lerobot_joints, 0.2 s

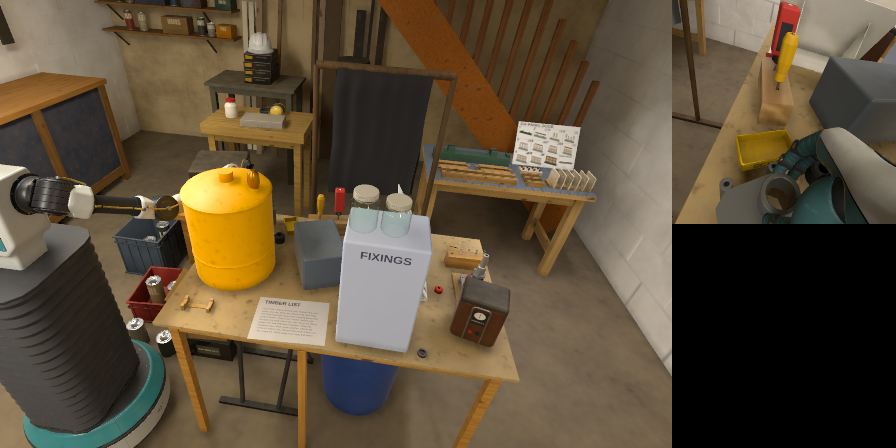R joints 52 33 42 -14 -73 91, 556 -665 116, 33 -9 -94, -25 -97 0, 34, tips 15 21 124, 24 70 126, 6 71 125, -9 41 58, -21 40 53. Torso joints 329. Base. Camera -831 -1111 1038, 82 7 -57, 12 -99 5
{"j1.pos": 51.8, "j2.pos": 32.9, "j3.pos": 42.4, "j4.pos": -14.4, "j5.pos": -73.2, "j6.pos": 91.1, "grip.pos": 36, "thumb_x.pos": 14.9, "thumb_y.pos": 21.3, "thumb_z.pos": 124.4, "index_x.pos": 24.0, "index_y.pos": 70.0, "index_z.pos": 125.6, "middle_x.pos": 5.9, "middle_y.pos": 71.3, "middle_z.pos": 125.3, "ring_x.pos": -9.5, "ring_y.pos": 40.6, "ring_z.pos": 57.7, "little_x.pos": -21.1, "little_y.pos": 39.9, "little_z.pos": 52.6, "t1.pos": 329.0, "forward.pos": 0.0, "left.pos": 0.0, "turn_left.pos": 0.0}

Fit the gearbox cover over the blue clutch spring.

{"j1.pos": 51.9, "j2.pos": 33.1, "j3.pos": 42.5, "j4.pos": -13.7, "j5.pos": -73.4, "j6.pos": 90.8, "grip.pos": 20, "thumb_x.pos": 18.8, "thumb_y.pos": 55.8, "thumb_z.pos": 112.4, "index_x.pos": 21.7, "index_y.pos": 53.2, "index_z.pos": 120.6, "middle_x.pos": 5.8, "middle_y.pos": 54.5, "middle_z.pos": 119.2, "ring_x.pos": -10.0, "ring_y.pos": 41.5, "ring_z.pos": 56.5, "little_x.pos": -20.9, "little_y.pos": 40.3, "little_z.pos": 52.0, "t1.pos": 329.1, "forward.pos": 0.2, "left.pos": 0.0, "turn_left.pos": 0.0}
